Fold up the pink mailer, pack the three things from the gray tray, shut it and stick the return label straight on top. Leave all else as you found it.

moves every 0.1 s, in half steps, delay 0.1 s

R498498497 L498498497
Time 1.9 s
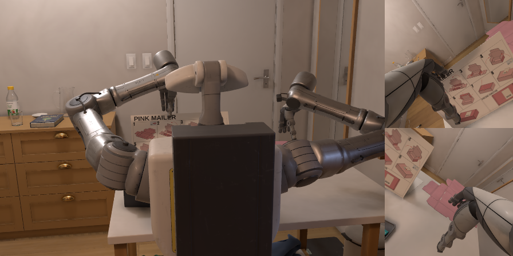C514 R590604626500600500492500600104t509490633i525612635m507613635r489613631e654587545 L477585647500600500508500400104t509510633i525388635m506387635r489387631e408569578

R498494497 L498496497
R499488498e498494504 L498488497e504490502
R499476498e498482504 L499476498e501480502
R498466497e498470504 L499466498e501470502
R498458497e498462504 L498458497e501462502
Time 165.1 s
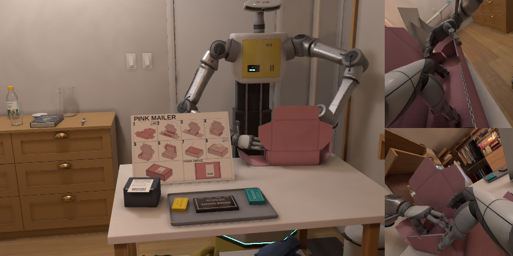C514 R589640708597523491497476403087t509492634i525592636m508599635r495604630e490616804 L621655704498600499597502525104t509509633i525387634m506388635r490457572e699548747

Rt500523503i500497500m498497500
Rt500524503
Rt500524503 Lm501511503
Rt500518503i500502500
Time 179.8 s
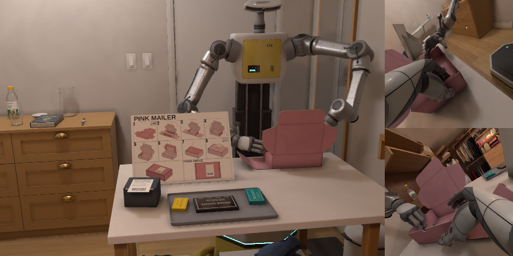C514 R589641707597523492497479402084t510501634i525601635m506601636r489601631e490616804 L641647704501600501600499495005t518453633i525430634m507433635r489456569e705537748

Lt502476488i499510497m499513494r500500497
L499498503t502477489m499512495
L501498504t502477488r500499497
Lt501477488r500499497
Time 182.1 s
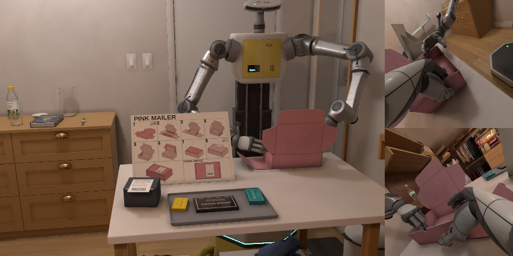C514 R589641707597523492497479402084t510501634i525601635m506601636r489602631e490616804 L641649704500600500600500495004t518454633i525432634m507435634r489453559e704540748

L504540502t501486494
Rr500499500 Lt501485494
Lt501485494
Rr500498500 L505536504t501485495
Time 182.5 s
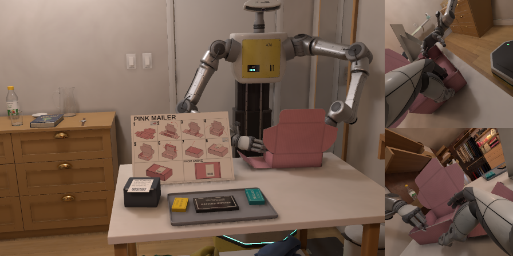C514 R589641707597523492497479402084t510501634i525601635m506601636r489603631e490616803 L641649704501600498600499495005t518456633i525433633m507436634r489454557e704540748

Rr500498500 Lt501485495i500501500
Rr500498500 Lt501485494
R500480500 L505530504t501484494
R499456503 L505524504t501484494
R498438504498496504500 L505518504t501485494
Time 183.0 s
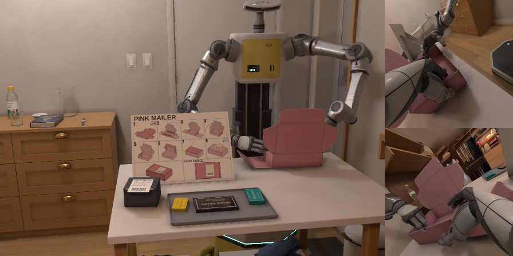C514 R588639707597523492497479402084t510501634i525601635m506601636r489602631e490616805 L641650703501600498600499495005t518456634i525433634m507436633r489454557e704540748

R493436505494492509500r500498501 L503512505t501485495
R485452503489486515500r500500501 L502512503t501485494
R479472502483480521500r500501500 Lt501485494
R477484501481476525500 Lt501485494
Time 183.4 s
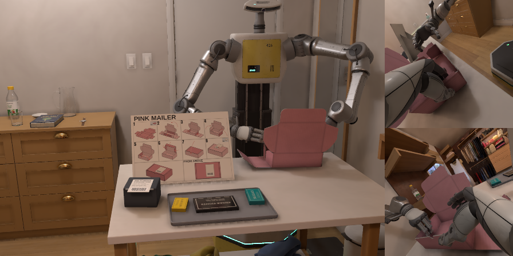C514 R587629708596529496503475403084t510501634i525601635m506601636r489601632e485613803 L641649704501600498600499495005t518456634i525433634m507436634r489453558e704540748

R477488501482476527500 Lt501485494
R477490501482476527500 Lt501485494
R477490501482476527500 Lt501485494
R476488500482476527500 Lt501485494
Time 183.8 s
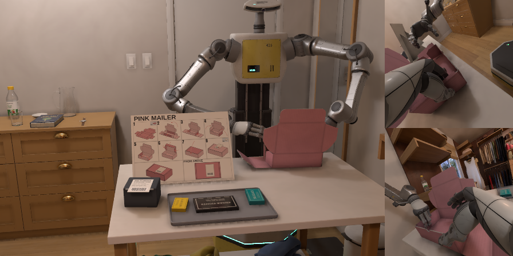C514 R582627709589546506524465409084t510501634i525601635m506601636r489602631e471595789 L641649704501600498600499495005t518455634i525433634m507436634r489453558e704540748

R477488501482476527500 Lt501485494
R478488503482474527500 Lt501485494
R478488503483474529500 Lt501485494
R477488501483476529500 Lt501485494
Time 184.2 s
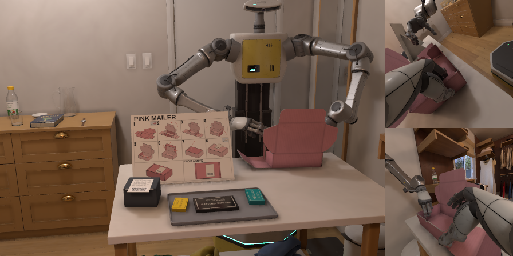C514 R577626710577563512546460420084t510501634i525601635m506601636r489602631e464575775 L641649704501600498600499495005t518456634i525433634m507436634r489453558e704540748

R478490503482476527500 Lt501485494
R479490505484476526500 Lt501485494
R479488505482476527500 Lt501485494
R481488504482476527500 Lt501485494
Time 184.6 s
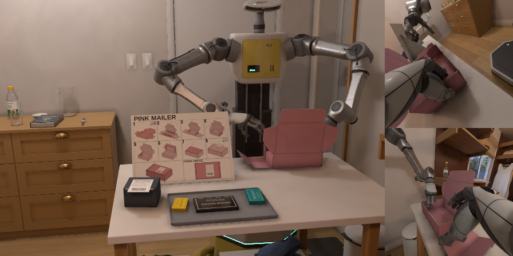C514 R571624710561578514565461435084t510501634i525601635m506601636r489602631e463556766 L641649704501600498600499495005t518456634i525433634m507436634r489453558e704540748

R481490504483474529500 Lt501485494
R479490502483476529500 Lt501485494
R481490504482476527500 Lt501485494
R482490505482476527500 Lt501485494
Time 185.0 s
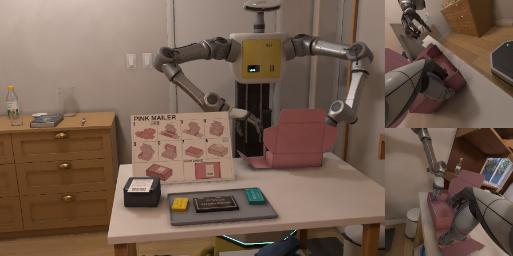C514 R566623711543590512581468452084t510501634i525601635m506601636r489602631e465539759 L641649704501600498600499495005t518456634i525433634m507436634r489453558e705540748

R480490506483474529500 Lt501485494
R479492505483476529500 Lt501485494
R482492505485476527500 Lt501485494
R486492505487480523500 Lt501485494
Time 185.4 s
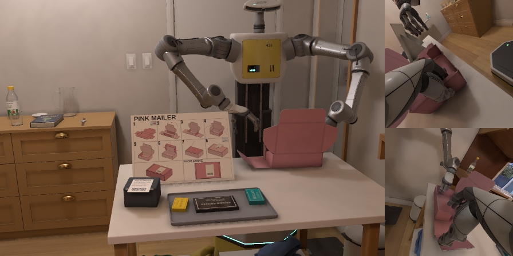C514 R561621712523597505593479470084t510501634i525601635m506601636r489602631e469525755 L641649704501600498600499495005t518455634i525433634m507436634r489453558e705540748

R488492503488484518500 Lt501485494
R492496503493490512500 Lt501485494
Lt501485494
Lt501485494
